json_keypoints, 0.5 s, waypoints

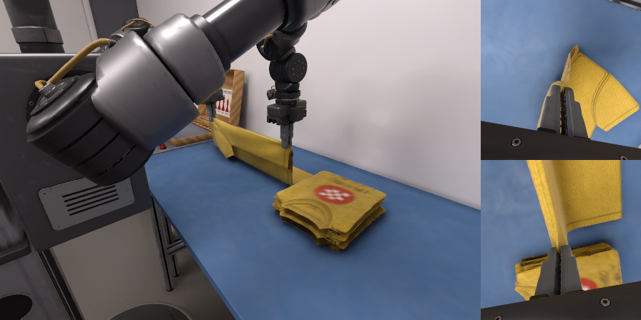R 541 -154 154, 6 0 -100, 100 -5 6, 3. L 566 281 154, 6 -1 -100, 100 -6 6, 4. Base. Camera 32 -565 382, 58 71 -40, 77 -64 -2
{"right": {"points": [534.1, -154.4, 273.4, 529.8, -153.8, 152.9, 553.0, -155.0, 154.3]}, "left": {"points": [558.4, 281.8, 273.3, 577.6, 280.1, 154.2, 553.9, 281.6, 152.8]}, "base": [0.0, 0.0, 0.000]}

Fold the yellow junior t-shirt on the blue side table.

{"right": {"points": [498.6, -152.4, 250.3, 503.5, -152.5, 130.0, 523.8, -153.6, 132.5]}, "left": {"points": [523.7, 283.6, 251.1, 548.4, 281.6, 133.2, 528.6, 282.8, 130.7]}}
